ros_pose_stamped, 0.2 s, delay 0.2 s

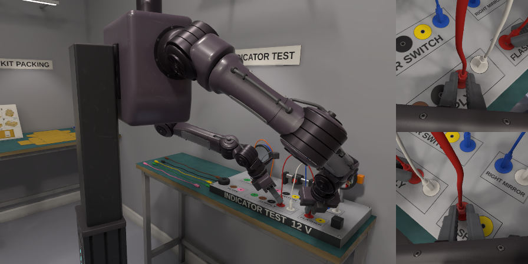R 543 -205 863, 35 51 -79, 82 -58 -1, 12. L 514 -85 862, 53 -32 -79, -50 -87 2, 12. Base. Camera -227 -774 1316, 48 85 -21, 87 -49 1
right_pose: {position: {x: 0.5432, y: -0.2054, z: 0.8630}, orientation: {x: -0.840, y: -0.432, z: -0.287, w: 0.156}}
right_gripper: {position: 0.0116}
left_pose: {position: {x: 0.5144, y: -0.0855, z: 0.8618}, orientation: {x: 0.914, y: -0.240, z: 0.314, w: 0.093}}
left_gripper: {position: 0.0116}
base: {forward: 0.0000, left: 0.0000, turn_left: 0.000}

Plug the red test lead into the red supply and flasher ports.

right_pose: {position: {x: 0.5400, y: -0.2072, z: 0.8483}, orientation: {x: -0.844, y: -0.434, z: -0.276, w: 0.150}}
right_gripper: {position: 0.0000}
left_pose: {position: {x: 0.5124, y: -0.0825, z: 0.8466}, orientation: {x: 0.918, y: -0.242, z: 0.303, w: 0.086}}
left_gripper: {position: 0.0000}
